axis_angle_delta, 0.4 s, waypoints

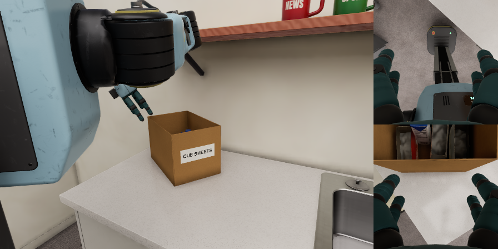R 549 -165 263, 17 -44 -88, -94 -35 0, 100, tips 18 -58 131, 19 58 131, -19 58 131, -19 -58 131. L 319 92 483, 0 0 -100, 0 -100 0, 112, tips 19 66 131, 19 -66 131, -19 -66 131, -19 66 131. Camera -282 -272 454, 95 -7 -29, -8 -100 -4

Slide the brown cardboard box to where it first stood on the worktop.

right position: 0.0 0.1 1.0; rotation: -0.65 0.43 -0.62 0.4; gripper: 10.0; thumb: 0.0 0.0 0.0; index: 0.0 0.0 0.0; middle: 0.0 0.1 0.0; ring: 0.0 0.1 0.0
left position: 0.0 0.0 0.0; rotation: 0.26 -0.94 -0.22 0.1
